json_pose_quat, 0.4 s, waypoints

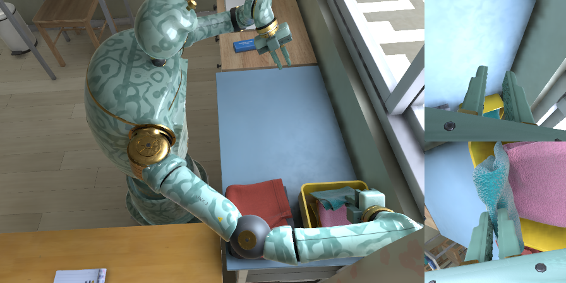R 634 -326 946, -3 64 -77, 2 -77 -64, 8. L 512 140 1012, 46 -28 -85, 88 0 48, 20. Base. Camera 314 -614 1695, -5 55 -83, 100 0 -6
{"right": {"position": [0.634, -0.326, 0.946], "rotation": [0.339, -0.941, -0.015, 0.010], "gripper": 0.008}, "left": {"position": [0.512, 0.140, 1.012], "rotation": [0.268, 0.703, 0.654, 0.076], "gripper": 0.020}, "base": [0.000, 0.000, 0.000]}

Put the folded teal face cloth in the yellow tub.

{"right": {"position": [0.637, -0.355, 0.928], "rotation": [0.269, -0.963, -0.016, 0.007], "gripper": 0.002}}
